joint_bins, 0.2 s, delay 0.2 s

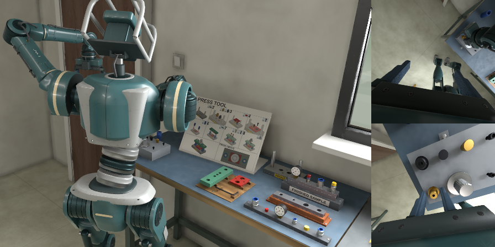R joints 90 -12 -120 58 -72 65 -78, 481 91 864, 0 0 -100, -59 -81 1, 34. L joints -16 133 31 116 131 -80 40, 365 268 1161, 0 0 -100, 0 -100 0, 110. Torso joints 426. Base. Camera -1137 -439 1597, 92 16 -36, 18 -98 5

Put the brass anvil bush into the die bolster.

128 128 128 128 128 128 130 1 128 128 128 128 128 128 128 255 128 128 128 128
